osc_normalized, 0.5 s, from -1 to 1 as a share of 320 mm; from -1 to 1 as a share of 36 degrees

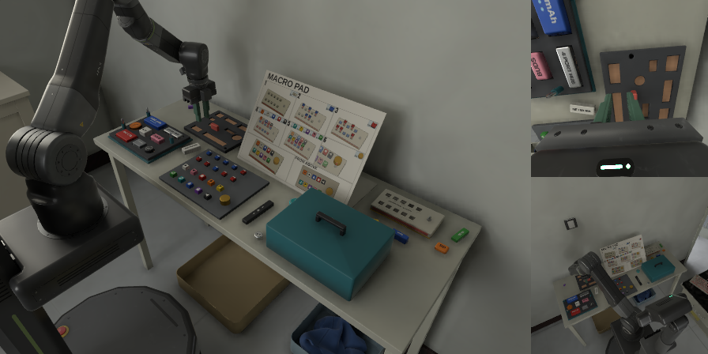R 613 166 74, 0 0 -100, 100 -1 0, 26. Base. Camera -122 -829 759, 57 54 -62, 68 -73 -1

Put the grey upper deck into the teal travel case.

[0.087, -0.074, -0.038, 0.003, 0.006, -0.014, 0.53, 0.000, 0.000, 0.000]
